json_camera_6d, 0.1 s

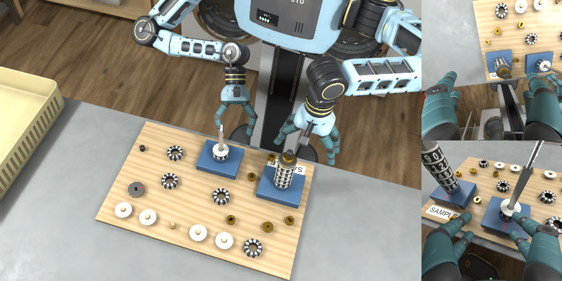R 71 -27 1283, 0 100 10, -100 0 -1, 66, tips 19 -41 131, 19 41 131, -19 41 131, -19 -41 131. L 227 10 1044, 0 59 81, -90 -36 26, 112, tips 19 66 131, 19 -66 131, -19 -66 131, -19 66 131. Camera 1111, 0 -59 -81
{"right": {"position": [0.071, -0.027, 1.283], "rotation": [0.006, 0.097, -0.995, -1.000, 0.003, -0.006], "gripper": 0.066, "thumb": [0.019, -0.041, 0.131], "index": [0.019, 0.041, 0.131], "middle": [-0.019, 0.041, 0.131], "ring": [-0.019, -0.041, 0.131]}, "left": {"position": [0.227, 0.010, 1.044], "rotation": [-0.443, 0.724, -0.529, -0.897, -0.358, 0.260], "gripper": 0.112, "thumb": [0.019, 0.066, 0.131], "index": [0.019, -0.066, 0.131], "middle": [-0.019, -0.066, 0.131], "ring": [-0.019, 0.066, 0.131]}}

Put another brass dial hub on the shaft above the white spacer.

{"right": {"position": [0.130, -0.016, 1.279], "rotation": [0.018, 0.097, -0.995, -1.000, 0.017, -0.016], "gripper": 0.066, "thumb": [0.019, -0.041, 0.131], "index": [0.019, 0.041, 0.131], "middle": [-0.019, 0.041, 0.131], "ring": [-0.019, -0.040, 0.131]}, "left": {"position": [0.227, 0.011, 1.044], "rotation": [-0.443, 0.724, -0.530, -0.897, -0.358, 0.260], "gripper": 0.112, "thumb": [0.019, 0.066, 0.131], "index": [0.019, -0.066, 0.131], "middle": [-0.019, -0.066, 0.131], "ring": [-0.019, 0.066, 0.131]}}
